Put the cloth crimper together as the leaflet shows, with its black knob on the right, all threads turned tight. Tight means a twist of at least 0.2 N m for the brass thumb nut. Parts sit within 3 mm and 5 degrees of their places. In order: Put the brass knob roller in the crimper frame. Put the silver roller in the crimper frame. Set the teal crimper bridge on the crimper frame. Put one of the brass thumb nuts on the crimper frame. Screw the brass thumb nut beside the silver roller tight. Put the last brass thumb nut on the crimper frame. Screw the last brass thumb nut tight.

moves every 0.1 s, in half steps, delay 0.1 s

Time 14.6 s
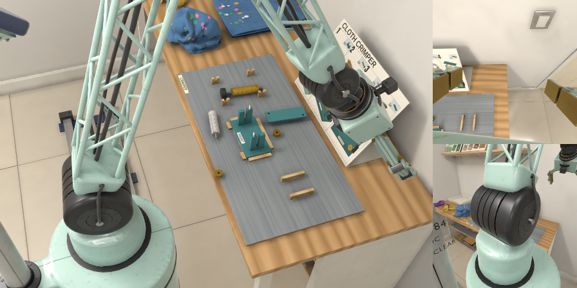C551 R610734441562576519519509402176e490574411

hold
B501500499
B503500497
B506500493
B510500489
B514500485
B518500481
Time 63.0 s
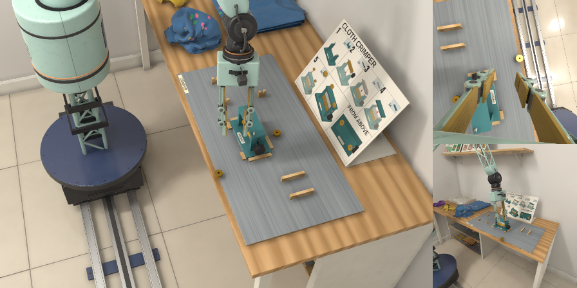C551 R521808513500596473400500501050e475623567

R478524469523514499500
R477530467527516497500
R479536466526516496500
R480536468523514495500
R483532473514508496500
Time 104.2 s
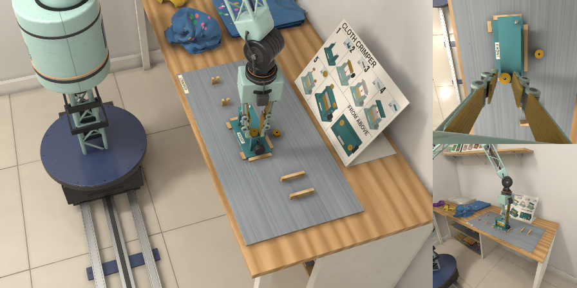C551 R538815519500600500598500521034e481635559

R500500500500414500500
R498500501500416500500
R500500500500416500500
R500500500501414502500
R500500500501414502500
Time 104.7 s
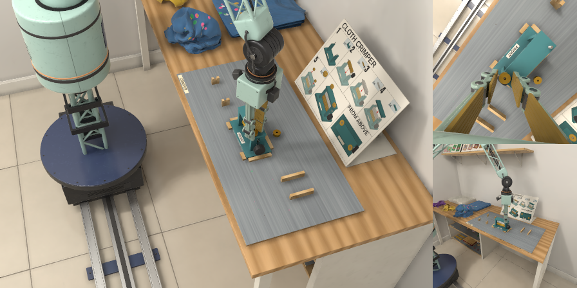C551 R538815519500600500556500583034e481635559

R500500500500414500500
R500500500500414500500
R500500500500414500500
R500500500500416500500
R500500500500422500500
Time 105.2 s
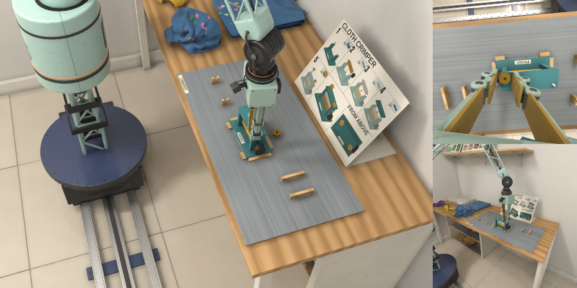C551 R538815519500600500482500598034e481635559

R500500500500448500500
hold
hold
hold
R500500500500502500466
hold
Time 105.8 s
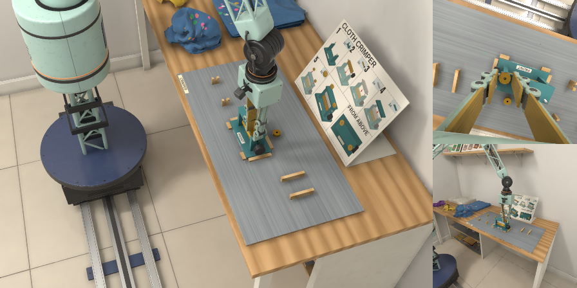C551 R538815519500600500454500589034e481635559

R500498500500508500500
R500498500500518500500
R500498500500544500500
R500498500500570500500
R500498500500582500500
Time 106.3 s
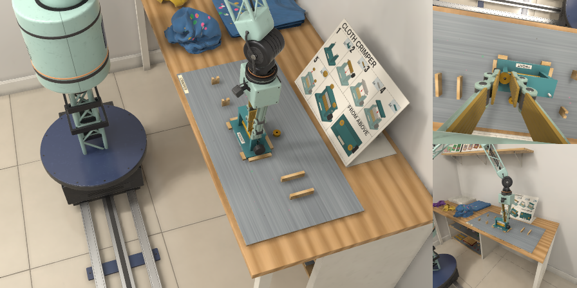C551 R538815519500600500474500597024e481635559

R500498500500584500500
R500498500500584500500
R500498500500586500500
R500498500500584500500
R500498500500584500500
